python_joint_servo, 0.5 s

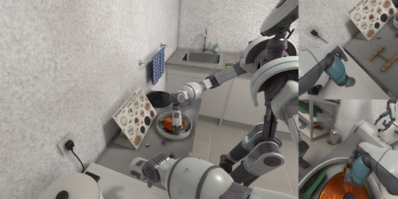R joints 46 35 -62 111 70 -67 -40, 456 22 829, -1 -1 -100, -15 99 -1, 8, tips 23 36 133, 27 75 134, 9 54 87. L joints 28 93 -44 115 72 -27 14, 521 500 956, 1 0 -100, -95 31 -1, 50, tips 21 -10 153, 21 -106 155, 8 -54 93. Torso joints 551. Base. Camera 301 880 1702, 33 -76 -56, -93 -37 -4
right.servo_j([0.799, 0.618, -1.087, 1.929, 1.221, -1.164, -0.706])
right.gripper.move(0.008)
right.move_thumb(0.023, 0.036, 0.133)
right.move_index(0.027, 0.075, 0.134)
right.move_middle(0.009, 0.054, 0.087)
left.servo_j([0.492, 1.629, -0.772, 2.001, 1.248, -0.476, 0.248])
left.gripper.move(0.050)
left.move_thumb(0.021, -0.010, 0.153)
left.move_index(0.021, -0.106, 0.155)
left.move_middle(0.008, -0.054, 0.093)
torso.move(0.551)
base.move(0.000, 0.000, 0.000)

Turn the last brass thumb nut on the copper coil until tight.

right.servo_j([0.485, 0.568, -0.920, 2.155, 0.365, -1.219, 0.345])
right.gripper.move(0.000)
right.move_thumb(0.025, 0.040, 0.132)
right.move_index(0.027, 0.072, 0.134)
right.move_middle(0.009, 0.054, 0.080)
left.servo_j([0.492, 1.630, -0.772, 1.999, 1.253, -0.475, 0.242])
left.gripper.move(0.049)
left.move_middle(0.008, -0.054, 0.092)
